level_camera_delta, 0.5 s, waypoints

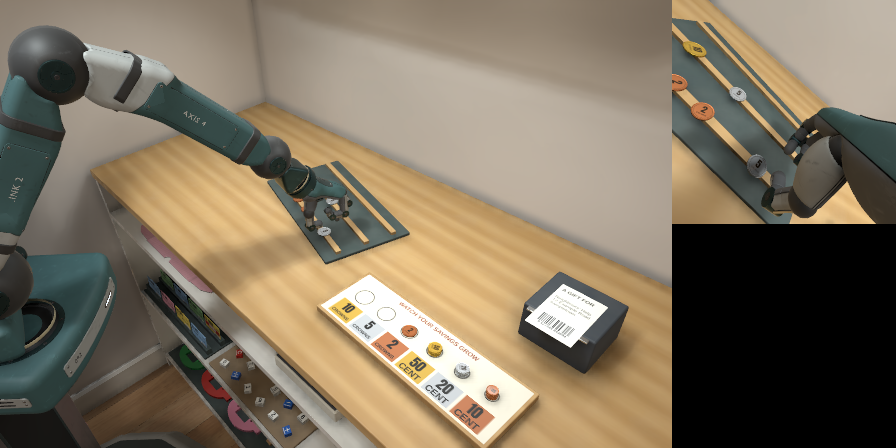R -52 650 866, 0 100 -1, 86 0 51, 16, tips 17 25 106, 17 68 108, 7 43 74. Camera 694, -3 60 80, 100 6 0

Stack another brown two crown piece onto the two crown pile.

R451516597501480500499t500500500i500500500m500501499
